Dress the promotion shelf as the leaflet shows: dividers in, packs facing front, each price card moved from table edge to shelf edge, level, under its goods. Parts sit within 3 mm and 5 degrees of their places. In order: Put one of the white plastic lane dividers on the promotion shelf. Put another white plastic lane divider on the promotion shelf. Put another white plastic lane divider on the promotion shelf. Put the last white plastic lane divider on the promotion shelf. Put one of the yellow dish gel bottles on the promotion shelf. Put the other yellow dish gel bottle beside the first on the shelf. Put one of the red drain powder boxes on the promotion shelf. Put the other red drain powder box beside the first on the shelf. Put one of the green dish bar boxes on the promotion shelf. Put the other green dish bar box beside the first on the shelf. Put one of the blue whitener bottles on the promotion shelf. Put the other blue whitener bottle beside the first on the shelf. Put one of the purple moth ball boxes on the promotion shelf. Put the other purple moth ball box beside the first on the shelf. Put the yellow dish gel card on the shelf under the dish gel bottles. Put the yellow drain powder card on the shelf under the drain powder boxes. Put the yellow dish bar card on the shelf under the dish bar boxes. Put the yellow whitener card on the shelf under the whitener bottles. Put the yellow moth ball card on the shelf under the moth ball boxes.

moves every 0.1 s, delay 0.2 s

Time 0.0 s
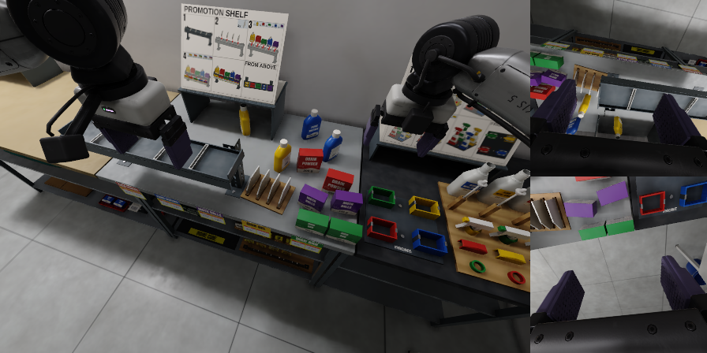C552 R566579333499600500595500469094e598546259 L456563312500600500405500531094e380532286 E518552

hold
R500499500 L500499500
R500496500e500496500 L500496500e500496500
R500492500e500492500 L500492500e500492500
R500488500e500487500 L500488500e500487500
R500485500e500484500 L500485500e500484500
R500480500e500481500 L500481500e500481500
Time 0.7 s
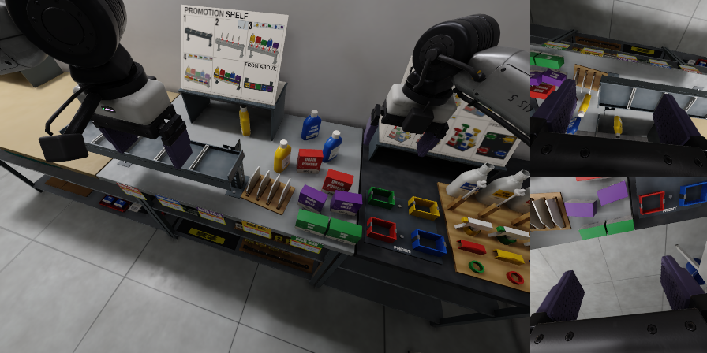C552 R566579333499600500595500469094e598546259 L456563312500600500405500531094e380532286 E518552

R500477500e500479500 L500477500e500479500
R500474500e499477500 L500474500e501477500
R500475500e499477500 L500475500e501478500
R500479500e499479500 L500479500e500479500
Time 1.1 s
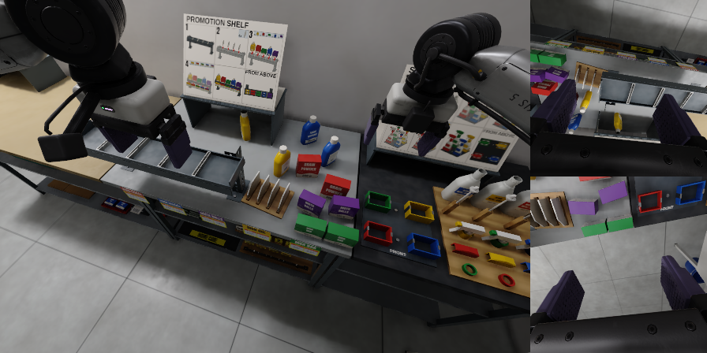C552 R566578333499600500595500469094e598546259 L456562312500600500405500531094e380532286 E518552

R500481500e500480500 L500481500e500480500
R500480500e500480500 L500480500e500480500
R500479500e500480500 L500479500e500480500
R500480500e500480500 L500480500e500480500
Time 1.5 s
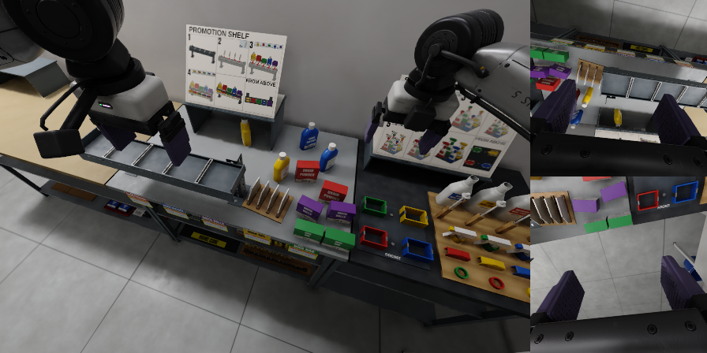C552 R566577333499600500595500469094e597545259 L456561312500600500405500531094e380532286 E518552

R500481500e500480500 L500481500e500480500
R500480500e500480500 L500480500e500480500
R500479500e500479500 L500479500e500479500
R500479500e500479500 L500479500e500479500
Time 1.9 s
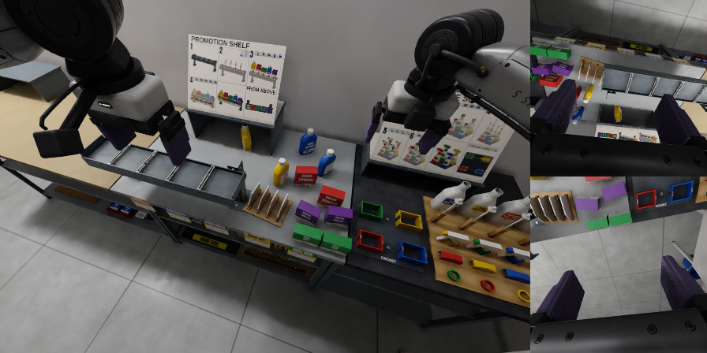C552 R566577333499600500595500469094e597545259 L456561312500600500405500531094e380532286 E518552

R500480500e500480500 L500481500e500480500
R500481500e500481500 L500481500e500481500
R500481500e500481500 L500480500e500481500
R500480500e500480500 L500480500e500480500
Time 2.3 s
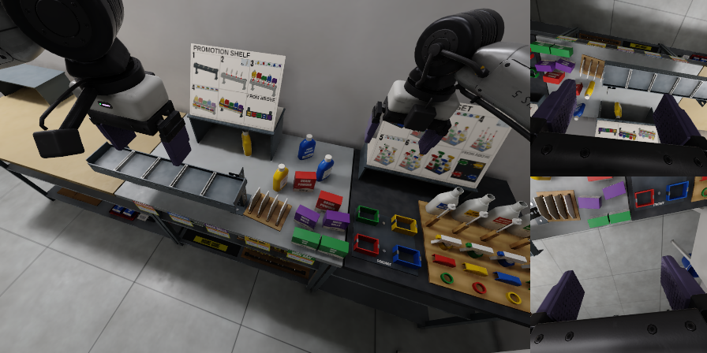C552 R566577333499600500595500469094e597545259 L456561312500600500405500531094e380532286 E518552

R500480500e500480500 L500481500e500480500
R500481500e500480500 L500481500e500480500
R500481500e500481500 L500480500e500480500
R500479500e500480500 L500479500e500480500
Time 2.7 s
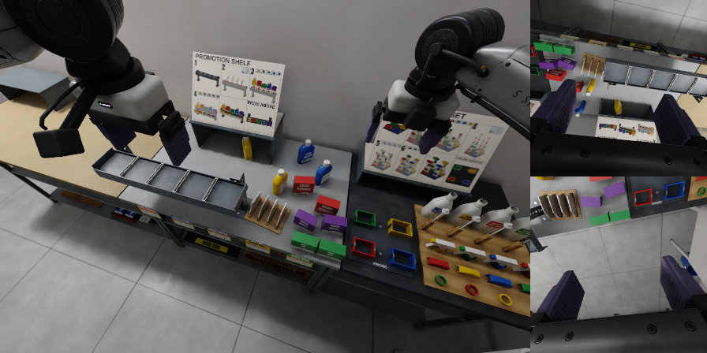C552 R566577333499600500595500469094e597545259 L456561312500600500405500531094e380532286 E518552

R500480500e500480500 L500480500e500480500
R500481500e500480500 L500481500e500480500
R500480500e500480500 L500480500e500480500
R500479500e500480500 L500479500e500480500
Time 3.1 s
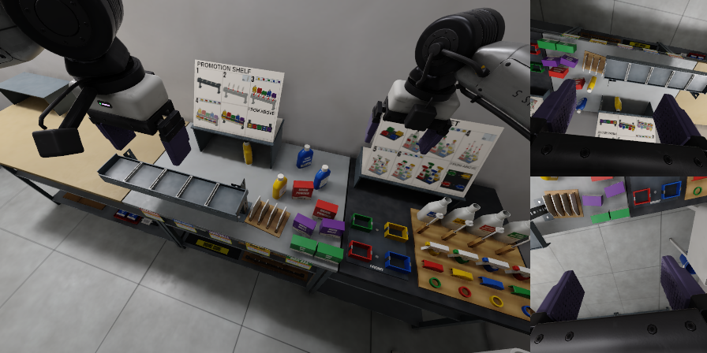C552 R566577333499600500595500469094e597544259 L456561312500600500405500531094e380531286 E518552

R500480500e500480500 L500480500e500480500
R500481500e500480500 L500481500e500480500
R500480500e500480500 L500480500e500480500
R500480500e500480500 L500480500e500480500
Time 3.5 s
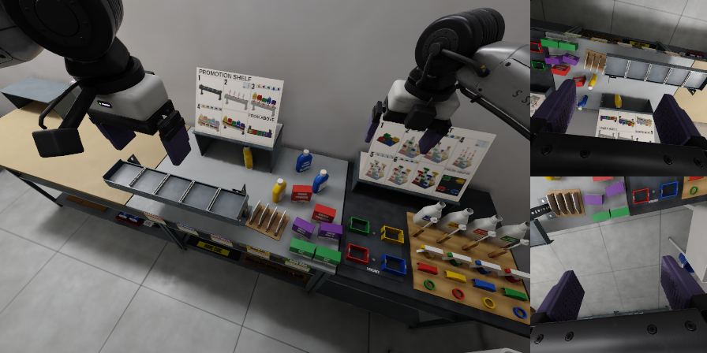C552 R566577333499600500595500469094e597545259 L456561312500600500405500531094e380532286 E518552

R500480500e500480500 L500480500e500480500
R500481500e500481500 L500481500e500481500
R500481500e500481500 L500481500e500481500
R500483500e501482500 L500483500e500482501
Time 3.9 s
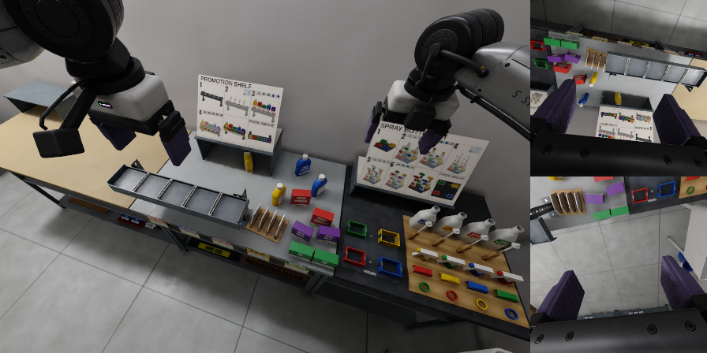C552 R566577333499600500595500469094e597545259 L456561312500600500405500531094e380532286 E518552

R500485500e502482500 L500485500e499482501
R500489500e501486500 L500489500e499485500
R500493500e500492500 L500493500e500491500
hold
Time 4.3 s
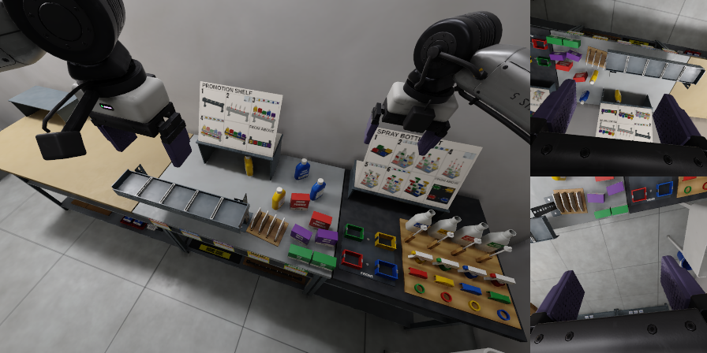C552 R566578333499600500595500469094e598546259 L456562312500600500405500531094e380532286 E518552

hold
hold
B502500500
B509500500
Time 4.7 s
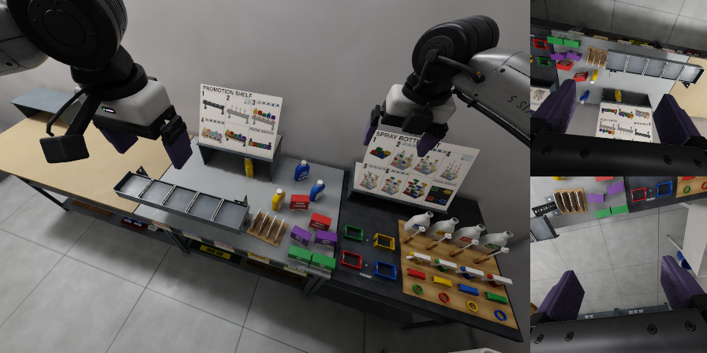C552 R566579333499600500595500469094e598546259 L456563312500600500405500531094e380532286 E518552

B518500500
B528500500
B537500500
B546501500
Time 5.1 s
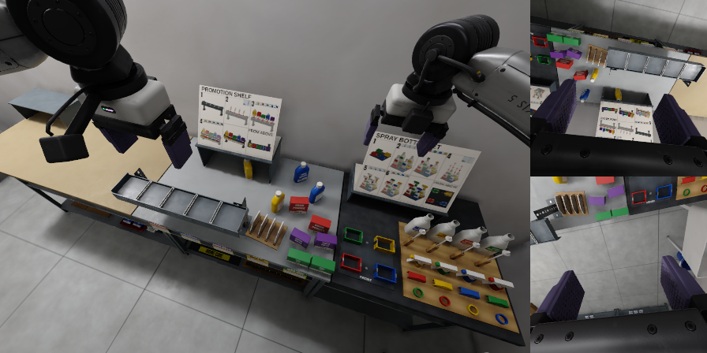C552 R566579333499600500595500469094e597546258 L456563312500600500405500531094e379532285 E518552

B553501500
B559500499
B564500499
B568501500
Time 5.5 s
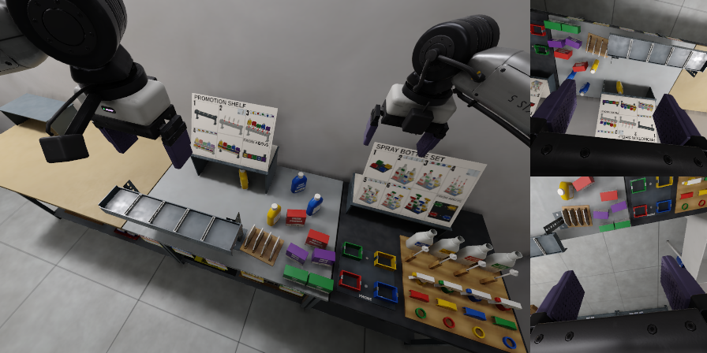C552 R566579333499600500595500469094e597546256 L456563312500600500405500531094e379532283 E518552

B570501500
B570500500
B569500500
B568501500
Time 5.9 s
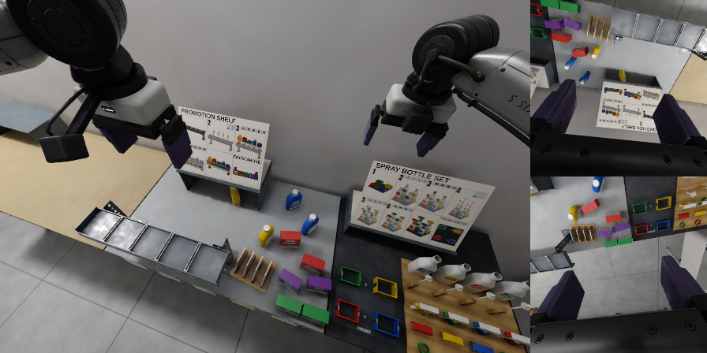C552 R566579333499600500595500469094e598546259 L456563312500600500405500531094e380532286 E518552

B564501499
B560501499
B554501500
B547500500
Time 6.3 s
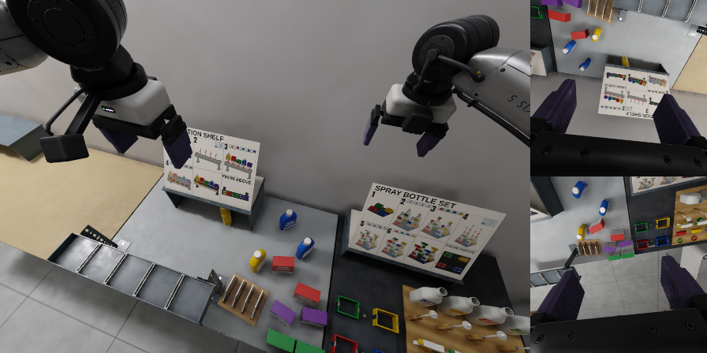C551 R566579333500600500595500469094e597546256 L456563312500600500405500531094e379532283 E518552

B539500500
B530500500
B521500500
B511500500
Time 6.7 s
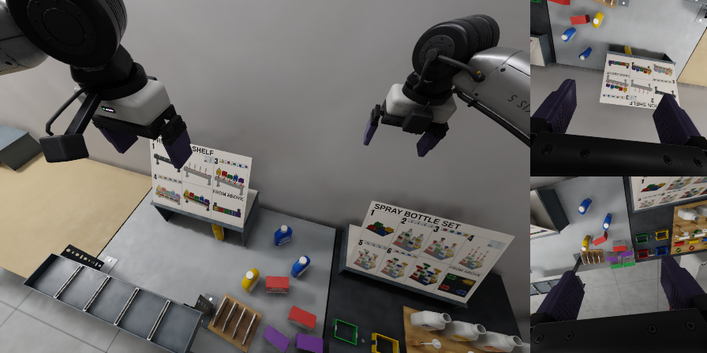C551 R566579333499600500595500469094e597546257 L456563312500600500405500531094e379532285 E518552

hold
hold
hold
hold
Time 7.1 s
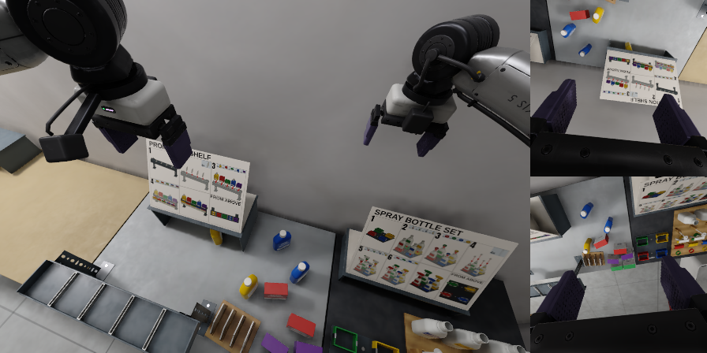C552 R566579333499600500595500469094e598546259 L456563312500600500405500531094e380532286 E518552

hold
E508508
E528530
E551555
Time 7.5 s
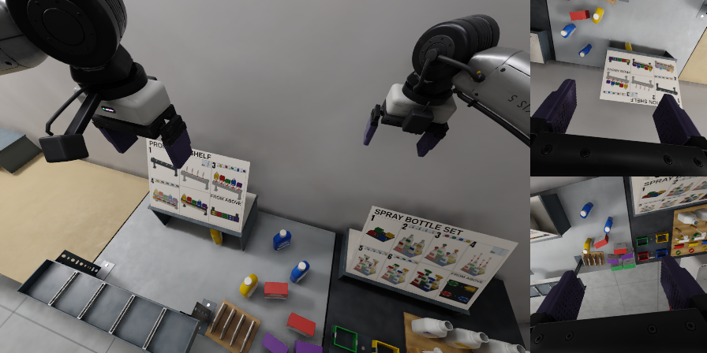C552 R566579333499600500595500469094e598546259 L456563312500600500405500531094e380532286 E518552

E563568
E554558
hold
hold
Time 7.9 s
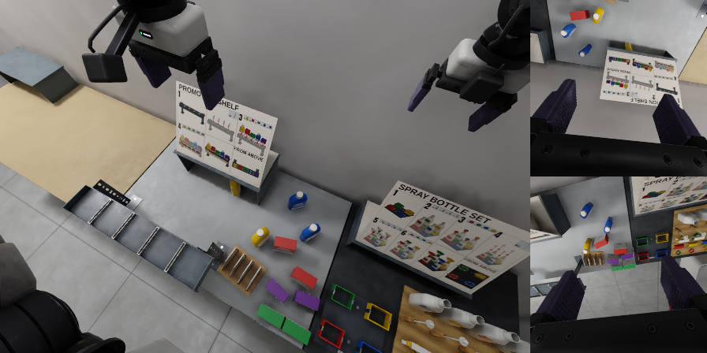C562 R581576324499600500589500454094e601543246 L469560320500600500411500546094e390529308 E528562

hold
hold
hold
hold
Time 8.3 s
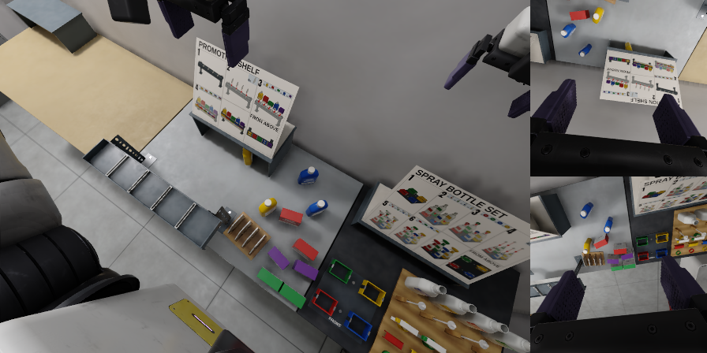C569 R591574316499600500583500444094e601541236 L479558326500600500417500556094e399527322 E534569

hold
L505508498500500500460
L512517495500500500460
L519529492499500501460
L524538490
L527545488498501501500e526506512
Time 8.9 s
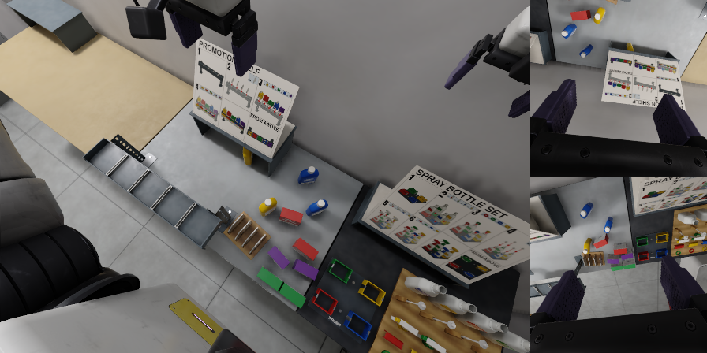C569 R591574316499600500583500444094e601541236 L483563324500600500417500556094e401528323 E534569

L528546487498502501460e530506512
L528546488498502501460e533509512
L528547488497501501460e535512512
L527547487496501502464
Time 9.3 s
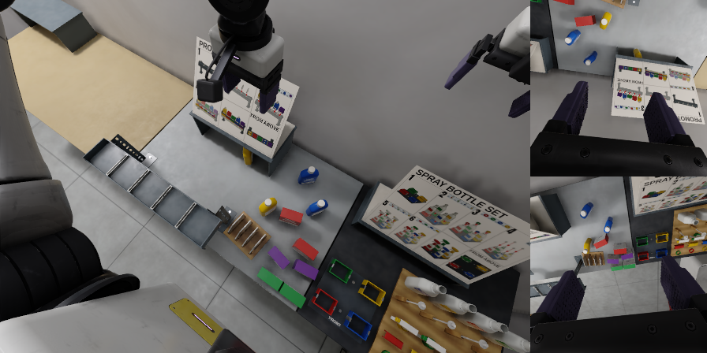C569 R591574316499600500583500444094e601541236 L494582319497600497418499557064e412530328 E534569

L526547487497501502500
L524548486497501502500
L521549485497502502500e537521507
L518550484497502502500e533522506
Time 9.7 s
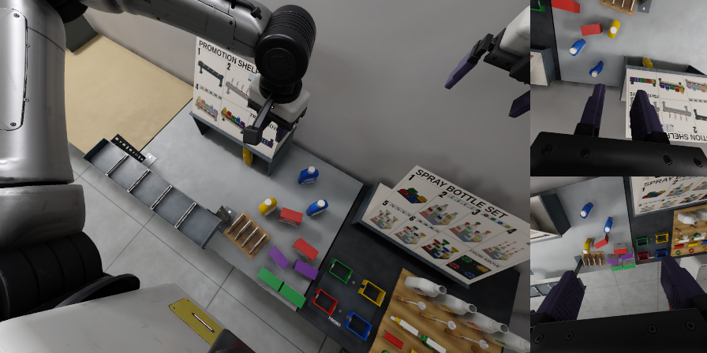C569 R591574316499600500583500444094e601541236 L506602314494600493419499559028e428536333 E534569

L515551482497501502500e533524504
L511552481497501502500
L507551480497502501500
L502551479497502501500
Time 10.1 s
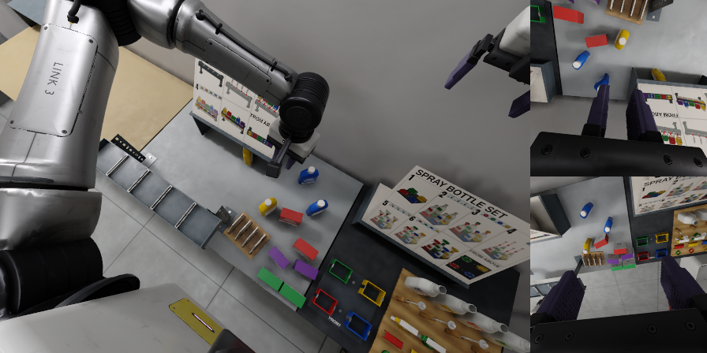C569 R591574316499600500583500444094e601541236 L513623307490599488420499560024e443546336 E534569

L499551478497501502500
L495551477497501502500e519532498
Re500501500 L491550476497502502500e517531497
L487548476497502502500e512531497
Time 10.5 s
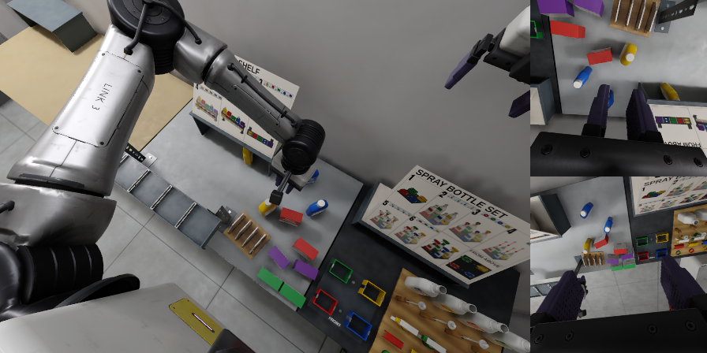C569 R591574316499600500583500444094e601541236 L514643299488598485422500562024e453560336 E534569

L485547475497501502500
L483547475497501502500
L481547475497501503500e501542494
L481547476498502503500e497547492
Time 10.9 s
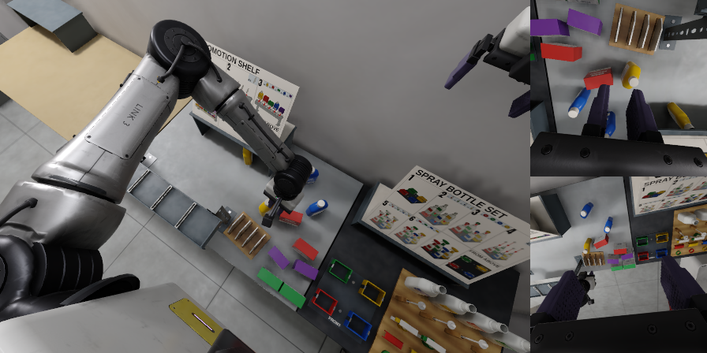C569 R591574316499600500583500444094e601541236 L509664288484597480423500564024e459574335 E534569

L482547475498502502500
L483547476498501502500e495546487
L484548479498501502500e492548484
L485551481498501501500e494543483
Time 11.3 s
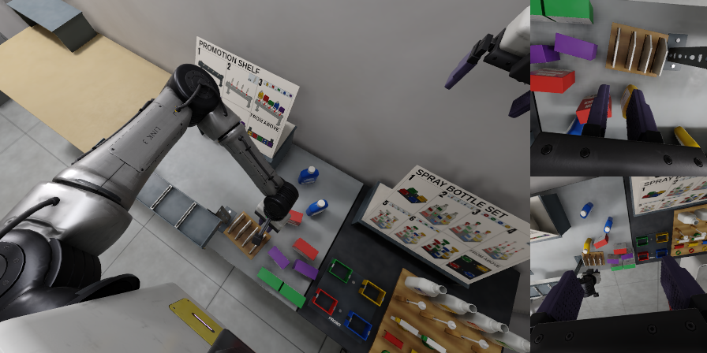C569 R591574316499600500583500444094e601541236 L501684278480595477425500566024e459593331 E534569

L487552484e493543480
L492551490499500500500e491542478
L495548494
L499537498
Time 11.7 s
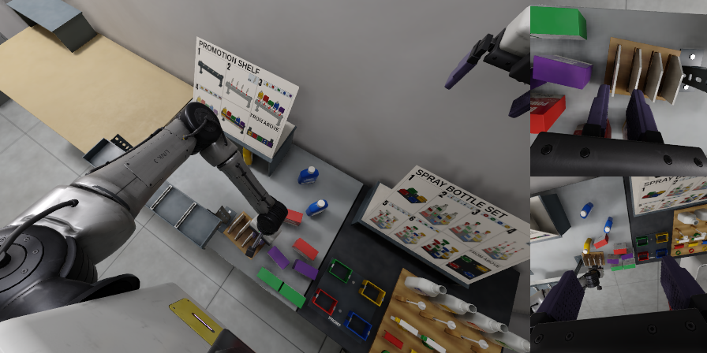C569 R591574316499600500583500444094e601541236 L495705270477594475425500567024e457612324 E534569

L500525500
L500513501
L500504500
hold
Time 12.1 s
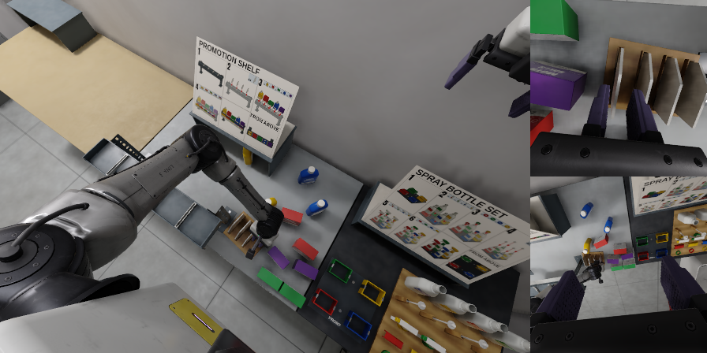C569 R591574316499600500583500444094e601541236 L494723268477594474425500567024e456624316 E534569

hold
L500505501
L501511500
L501514500
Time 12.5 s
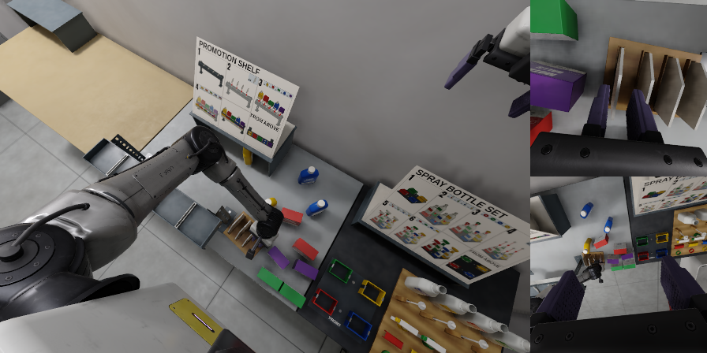C569 R591574316499600500583500444094e601541236 L494723268477594474425500567024e456624316 E534569

L500514500
L499513500
L500510500501500500500
L500506500
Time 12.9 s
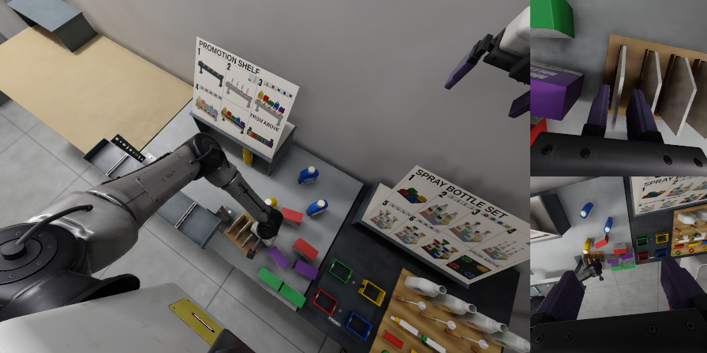C569 R591574316499600500583500444094e601541236 L494729268477594474425500567024e456627313 E534569

hold
L500500500
hold
L500500500500500500476
